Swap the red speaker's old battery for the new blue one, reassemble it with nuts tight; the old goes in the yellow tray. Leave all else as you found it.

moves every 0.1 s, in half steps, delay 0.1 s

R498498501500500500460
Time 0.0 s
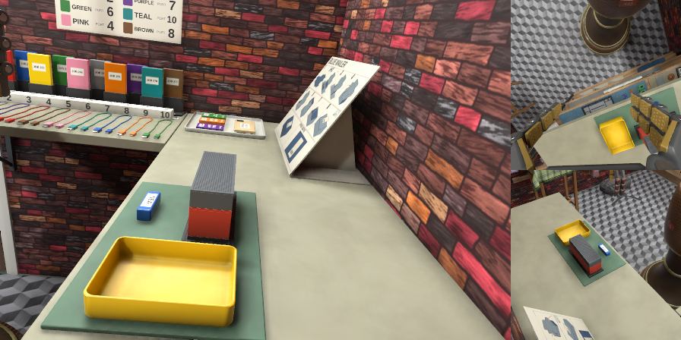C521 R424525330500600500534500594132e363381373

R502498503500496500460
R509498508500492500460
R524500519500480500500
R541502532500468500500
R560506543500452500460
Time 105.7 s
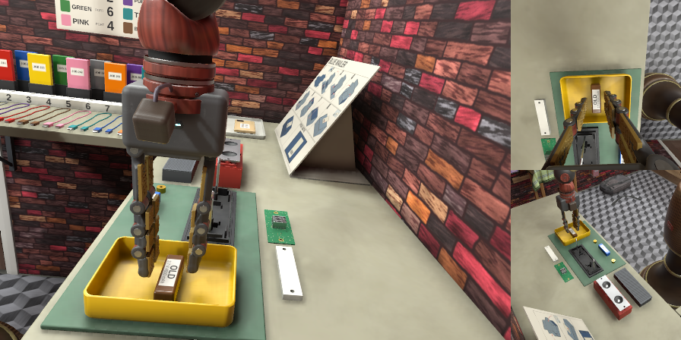C521 R486557331500600500400500498035e411421362

R470466563
R463478583
R459488596
R458492597
R458492597
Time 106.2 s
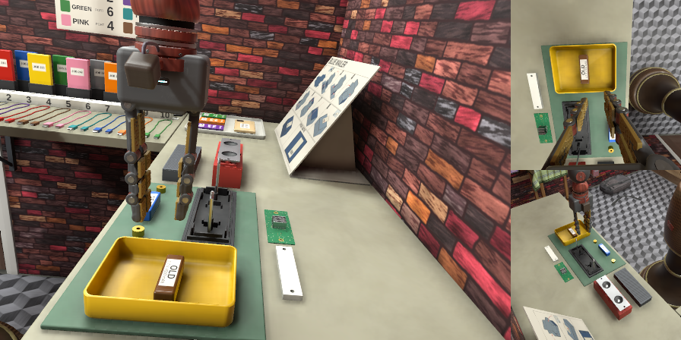C521 R478552350500600500400500498035e406411372

R457494595
R459498588
R463506578
R474514555
R482522533
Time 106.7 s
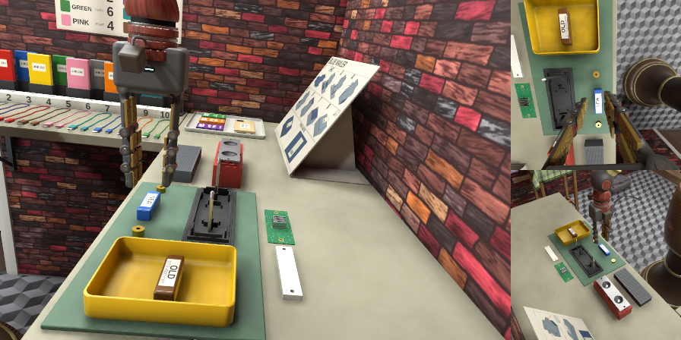C521 R468552372500600500400500498035e401404384

R491520514
R495514504
R499506498
hold
hold
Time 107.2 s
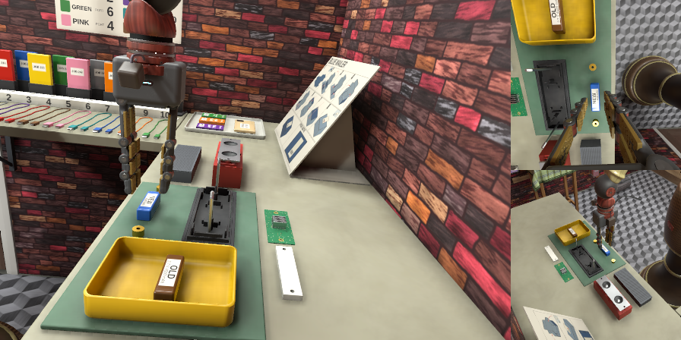C521 R467557375500600500400500498035e402406386

hold
R499512498
R500524497
R498530497
R498522497500500500474
R496514498
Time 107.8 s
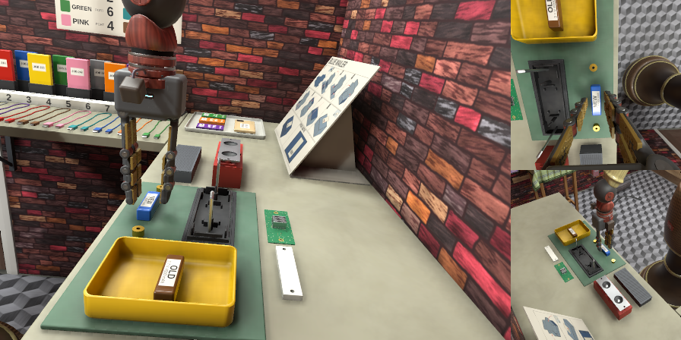C521 R467562375499600500400499498035e405409385

R497504500
hold
hold
hold
hold
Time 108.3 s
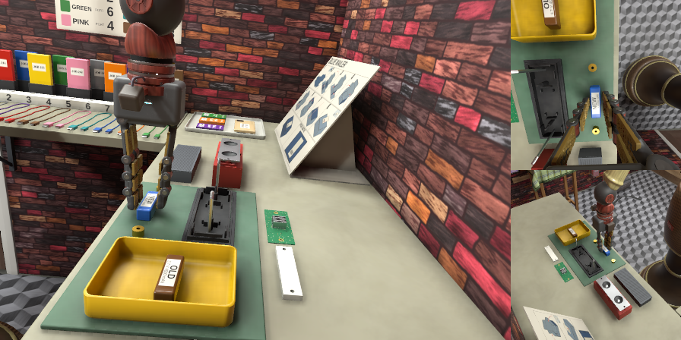C521 R467564375500600500400500498024e406410385

hold
hold
R499492498
R500486500
R507470500
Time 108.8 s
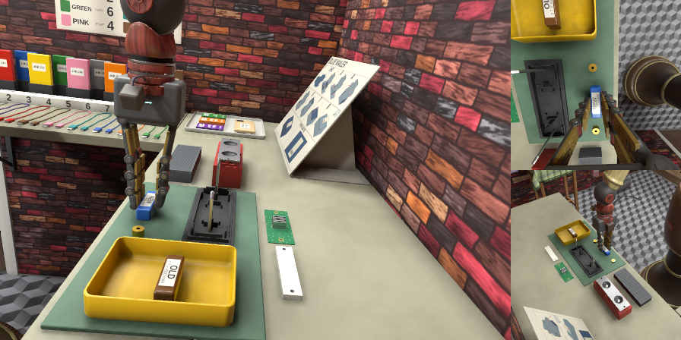C521 R467563375499600500400499498021e406410385

R523456500
R553448500
R577452502
R592460503
R590470503
